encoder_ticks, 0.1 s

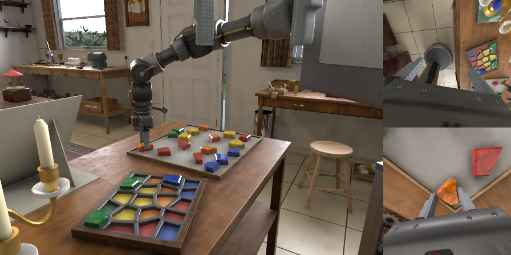R joints 76 56 -107 56 -62 8 80, 508 -601 35, 0 0 -100, -25 97 0, 50. L joints 147 19 -124 125 -49 37 -137, 401 148 418, 0 0 -100, 49 -87 0, 110. Torso joints 785. Base. Camera 506 419 406, -17 -94 -29, -98 18 0
2914,2680,830,2687,1348,2144,2954,50,3724,2264,641,3472,1488,2473,490,110,785,0,0,2048

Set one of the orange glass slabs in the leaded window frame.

2937,2694,835,2712,1324,2135,2958,40,3724,2265,641,3473,1488,2473,490,110,785,0,0,2048
